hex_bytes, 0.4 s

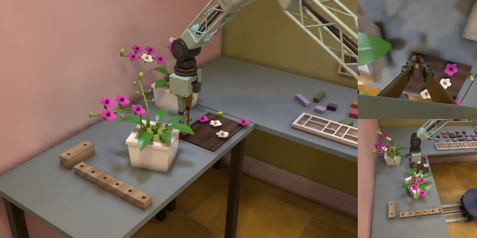R 31 876 1519, 0 100 1, 50 -1 87, 11. Camera 921, 0 49 87, 100 -1 0

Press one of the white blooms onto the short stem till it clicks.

8757B34A183D88577EFFF
